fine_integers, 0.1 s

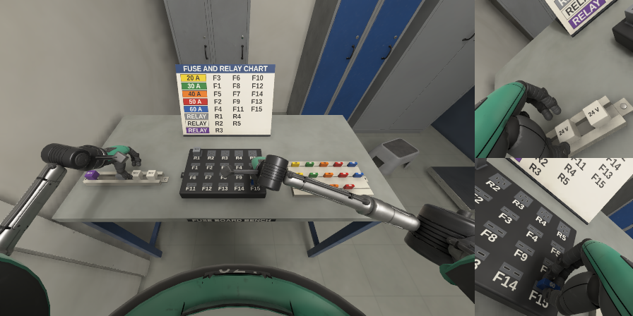R 396 -64 62, -2 0 -100, 100 -3 -2, 3, tips 15 37 124, 24 55 126, 6 56 125, -10 42 56, -22 42 51. L 439 375 69, 0 1 -100, -100 0 0, 40, tips 15 -19 124, 24 -74 125, 6 -74 125, -10 -40 66, -21 -39 60. Base. Head 0 49. Camera 89 0 555, 64 0 -77, 0 -100 0
39580,-6393,6203,-22471,-21777,158,343,1497,3697,12446,2369,5500,12565,557,5580,12514,-997,4245,5625,-2175,4163,5099,43881,37465,6906,-22186,22217,86,3980,1521,-1930,12411,2393,-7428,12549,613,-7393,12497,-967,-4011,6590,-2114,-3906,5963,0,0,0,6,8517

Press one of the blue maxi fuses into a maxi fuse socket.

39471,-6501,4880,-22472,-21768,239,0,2020,6817,10963,2019,3928,11870,504,4112,11748,-1010,4266,5613,-2138,4163,5092,43908,37452,6900,-22188,22220,94,3992,1524,-1894,12412,2398,-7434,12547,588,-7399,12499,-971,-4001,6586,-2134,-3954,5923,5,-4,1,9,8515
